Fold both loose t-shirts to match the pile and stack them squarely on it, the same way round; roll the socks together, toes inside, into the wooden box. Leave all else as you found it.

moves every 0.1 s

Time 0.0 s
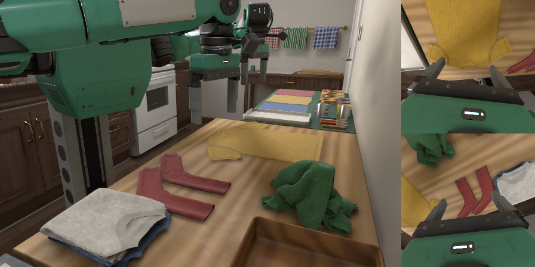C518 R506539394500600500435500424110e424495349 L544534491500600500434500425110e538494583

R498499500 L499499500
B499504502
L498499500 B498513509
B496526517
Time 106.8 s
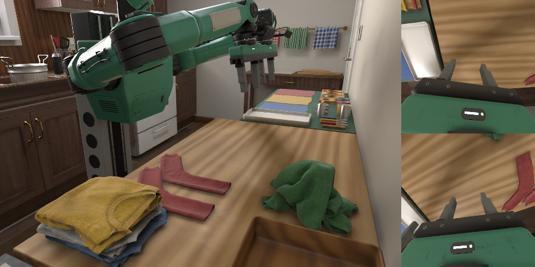C518 R536535461515599492434504425060e467500396 L560535510516598492435504424061e554496607

B508533499
B507528500
B506522500
B504515500
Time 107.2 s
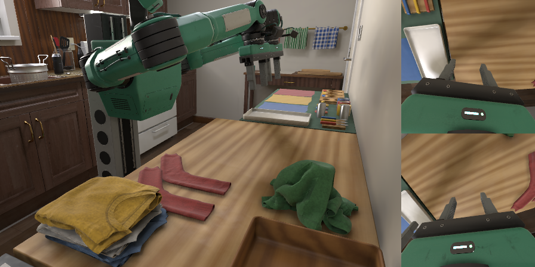C518 R545535471515598492434504425060e475500406 L569535521516598492435504425061e562496616

B502508500
hold
hold
hold
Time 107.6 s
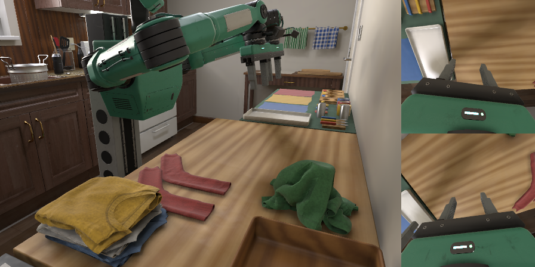C518 R545535472516598492434505425060e476500407 L569535521516598492434505425061e564496618

hold
hold
R500502491500499501500
R501504482501497501496
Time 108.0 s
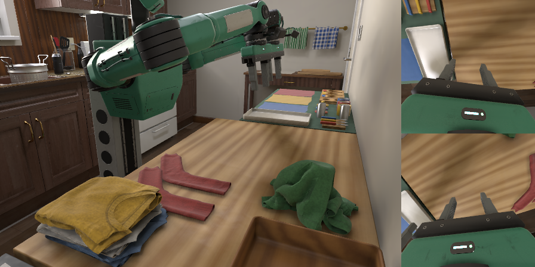C518 R546536469515599493435504424059e476501407 L570535522516598492435505425061e564496618

R503506476501496502500
R503507474501496502500
R503509473501496503500
R504510471500496503494
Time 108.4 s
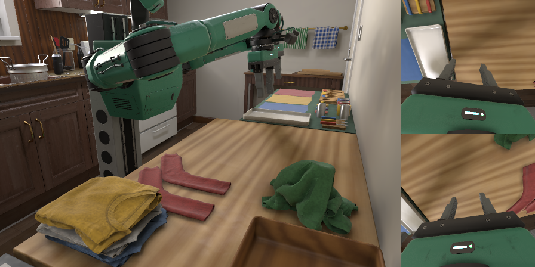C518 R547539459512599495440503420056e471505403 L570535521516598492435505425061e564496618

R504511470500495503500
R504513469501494503497
R505514469501494503500
R505514469501494503497
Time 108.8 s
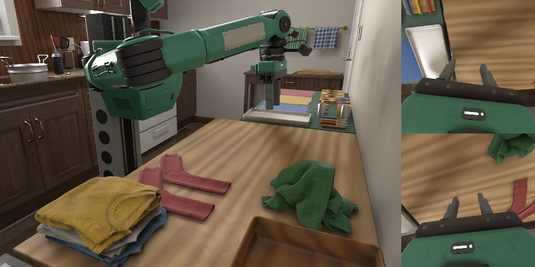C518 R550546444506600498448501415044e468510399 L570535521516598492435505425061e564496618

R505515471501494503500
R505516471501494503496
R505517473501494503500
R505518475500495503500
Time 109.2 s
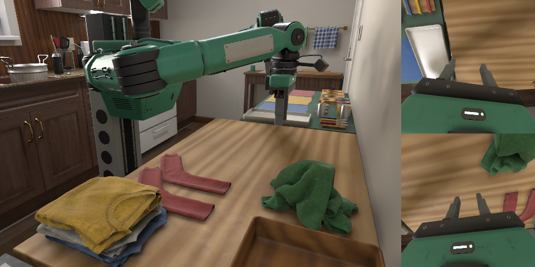C518 R552553432502600500455501411040e466514398 L570535521516598492435505425061e564496618

R505518477500497502500
R505518478
R504518479
R504519482
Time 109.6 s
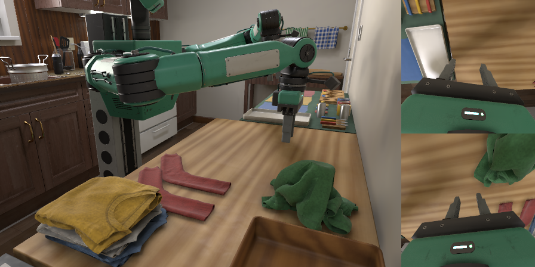C518 R555562421500600501457500410040e465518397 L570535521516598492435505425061e564496618

R504519484
R504518485
R503517487
R502516489
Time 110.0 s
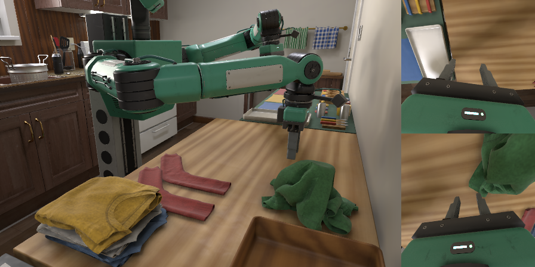C518 R557571415500600500457500410040e465522397 L570535521516598492435505425061e564496618

R502514491
R502512493
R501506497
hold
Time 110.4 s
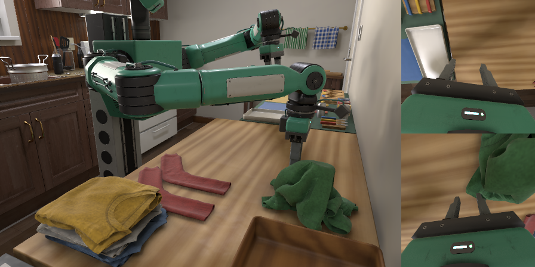C518 R558575412500600500457500410040e465524397 L570535521516598492435505425061e564496618

hold
hold
hold
R499500500
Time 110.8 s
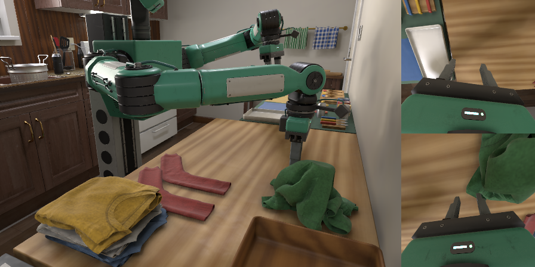C518 R558575412500600500457500410040e465524397 L570535521516598492435505425061e564496618

R499502500
R499505500
R499507499
R499508499
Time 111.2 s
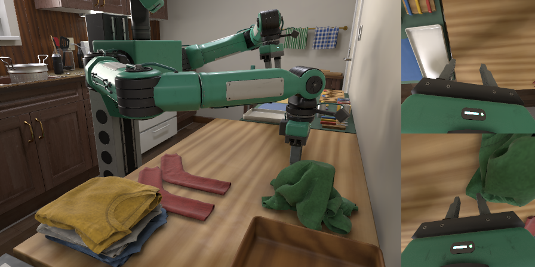C518 R558577412500600500457500410040e465525397 L570535521516598492435505425061e564496618

R499510499500500500497
R499511498
R499511498
R499510498
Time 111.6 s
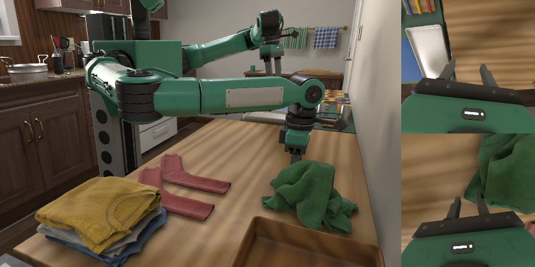C518 R558583411500600500457500410037e465527397 L570535521516598492435505425061e564496618

R499510499
R499509499e504502502
R499507499
R500504500
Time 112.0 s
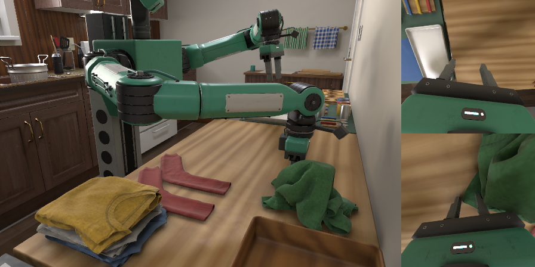C518 R558587410500600500457500410037e465528397 L570535521516598492435505425061e564496618

R499503500
hold
R499503499500500500493
hold
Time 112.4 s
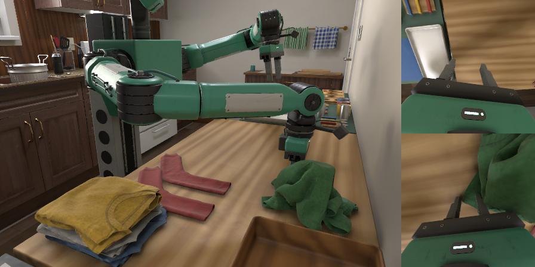C518 R558587410500600500457500410030e465528397 L570535521516598492435505425061e564496618

R499503498500500500487
R499503499
R498503499501500500495
R498503498
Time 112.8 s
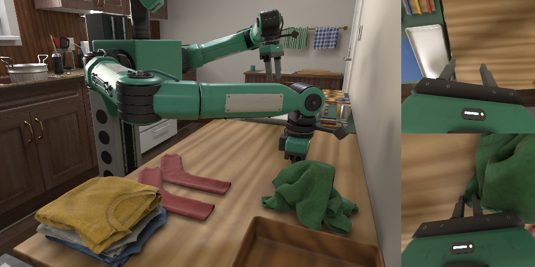C518 R558587409499600500457500410018e465528397 L570535521516598492435505425061e564496618

R498503498500500499494
R498503498
R498503498500500500496
hold
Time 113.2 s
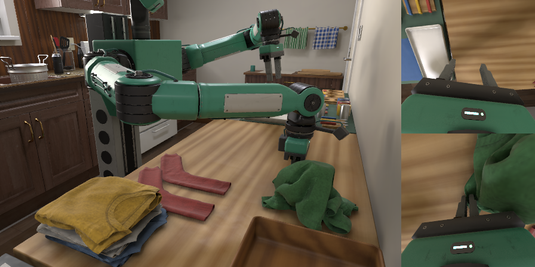C518 R558587409500600499457500410007e465528397 L569535521516598492435505425061e564496618

R498503499501500500495
R497503498
R498503498
hold
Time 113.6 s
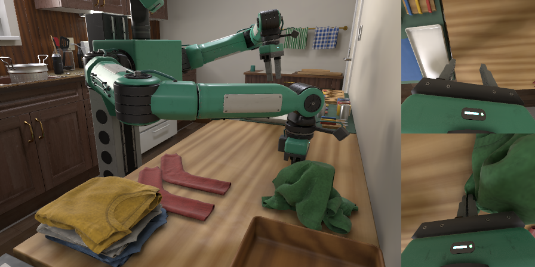C518 R557587408500600500457500410003e464529396 L570535521516598492435505425061e564496618

R498503499
hold
hold
hold
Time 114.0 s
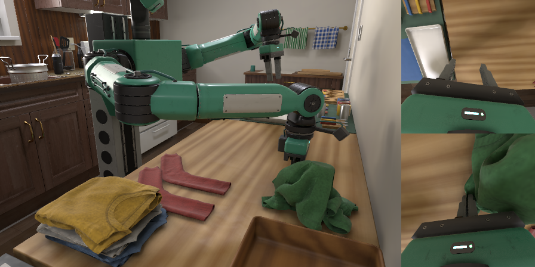C518 R557587408500600500457500410003e464529396 L570535521516598492435505425061e564496618

R499498502 L499501502499501501500
R499491504 L500504503498502501500
R500485506 L500506505497503501500
R500481507 L499506506496503502500
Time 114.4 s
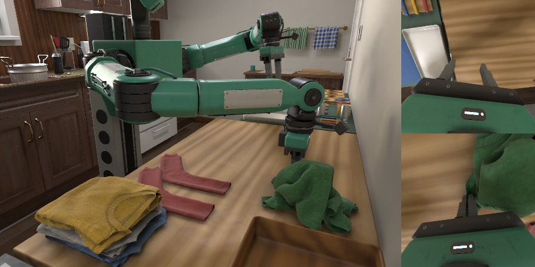C518 R557583409500600500457500410003e464527396 L570537523514598488432501427061e563498621

R499479509 L499506507496504502500
R499478510 L500507506496504502500
R499476511 L501508506495504502500
R498475512 L501509507495504503503
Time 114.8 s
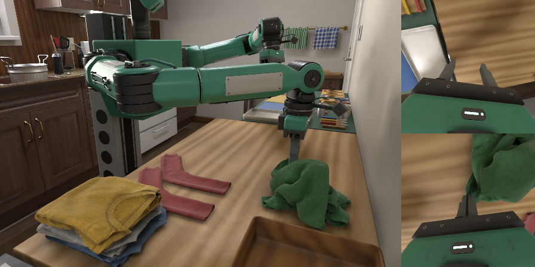C518 R557573414500600500457500410003e465523397 L570541525509598481428493431061e563503627

R499473513 L500509508495505503500
R498472514 L500509508495505503500
R498471516500500499500 L501509508495505503500
R497470517499500498500 L500510508494505503500
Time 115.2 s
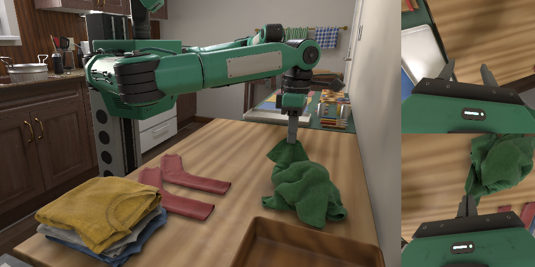C518 R557561420501600500457500410003e466518397 L571545529502596473423485438064e561508635

R497469518498500497500 L500510508494505503500
R496468519499500497500 L500510509494505503503
R495468520499500497500 L501510509494505503500
R494468522499500497500 L501510508495505503500
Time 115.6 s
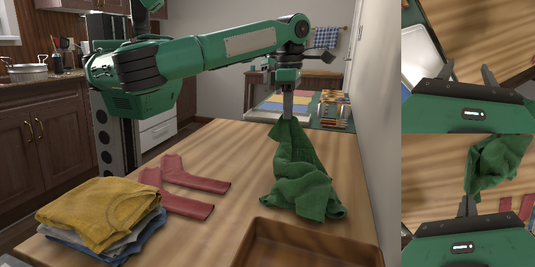C518 R555547429506600497457500410003e466512398 L572550533495593464419475446067e558514642

R494468524498500497500e503482505 L500510507495505503500
R493469524498500497500 L501510508494505503500
R492469524499500497500 L501510508494505503500
R492469524499500497500 L500509508495505502500
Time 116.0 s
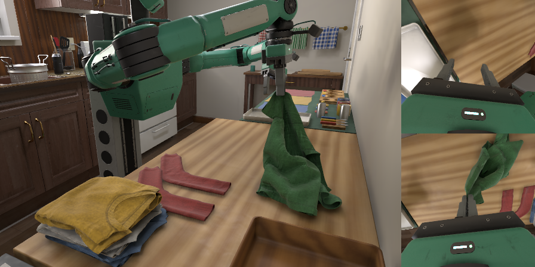C518 R552533440511599495457500410003e467505400 L572555536488590457417467455067e555519648

R492470524499500497500 L500509507495505502500
R492472524499500497500e503481507 L500508507495504503503
R491472524499499497500e502478508 L500508506496504503500
R491473523499500498500e501476509 L500507506496504502500
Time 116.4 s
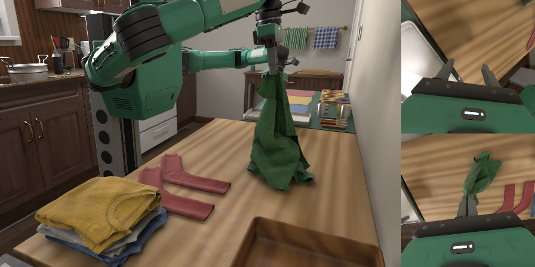C518 R549521450515599493457500410003e467496403 L573559539481586452415461464070e552523653

R492476522499500498500e502479509 L500506505496504502500
R493477520499500498500e503485508 L500506505496503502500
R493480517500500498500e500482508 L500506504497503501500
R493484515500500498500e497479508 L499505503498502501500
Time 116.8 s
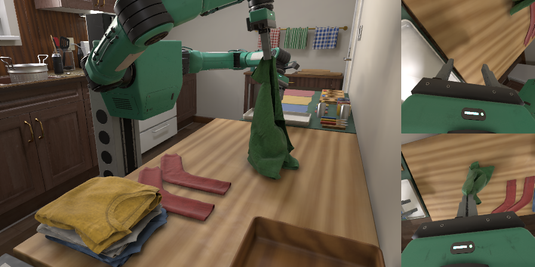C518 R547512459518598491457500410003e468487406 L574562541476582449415457470070e550525655

R495490509e498487505 L498502502499501501500
hold
hold
R499499498
